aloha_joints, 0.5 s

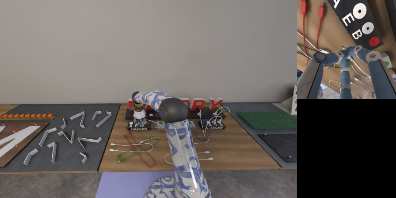R joints -12 37 17 82 -14 63 96, 552 199 110, 1 -3 -100, 44 -90 4, 2, tips 0 -4 143, 11 3 146, -11 3 146. Torso joints 521. Base. Camera 28 149 715, 82 -2 -58, -2 -100 0
[-0.206, 0.653, 0.299, 1.430, -0.245, 1.095, 1.676, 0.01, 0.000, -0.004, 0.143, 0.011, 0.003, 0.146, -0.011, 0.003, 0.146, 0.521, 0.000, 0.000, 0.000]

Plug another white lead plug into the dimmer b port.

[-0.604, 0.873, 0.030, 1.207, -0.709, 1.229, 1.987, 0.03, 0.000, 0.004, 0.138, -0.013, -0.006, 0.131, 0.013, -0.005, 0.131, 0.521, 0.000, 0.000, 0.000]
